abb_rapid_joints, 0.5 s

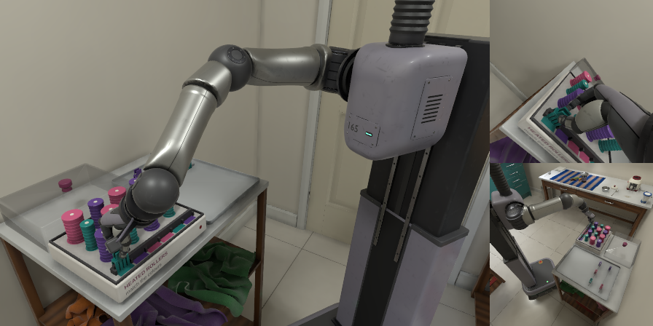R joints 99 3 45 62 80 75 -58, 620 -82 98, 6 -8 -99, 52 -85 10, 4, tips 13 27 104, 13 50 106, 5 38 53, -8 36 47. Torso joints 810. Base. Camera 610 445 521, -39 -80 -45, -90 44 1
MoveAbsJ [99.1,3.4,45.0,62.2,79.7,74.6,-57.7], vmax, fine, tool0;
g_MoveTo 3.9;
Set_thumb [13.4,27.3,104.2];
Set_index [13.4,49.7,105.7];
Set_middle [5.4,37.9,52.9];
Set_ring [-8.3,35.6,47.3];
Set_torso [810.2];
Set_base [0.0,0.0,0.0];

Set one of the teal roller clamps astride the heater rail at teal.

MoveAbsJ [98.7,3.0,45.1,61.1,80.2,74.9,-58.9], vmax, fine, tool0;
g_MoveTo 9.8;
Set_thumb [13.1,23.4,104.2];
Set_index [13.4,54.7,105.7];
Set_middle [5.3,37.4,53.5];
Set_ring [-8.3,35.3,47.2];
Set_base [0.0,-0.1,0.0];
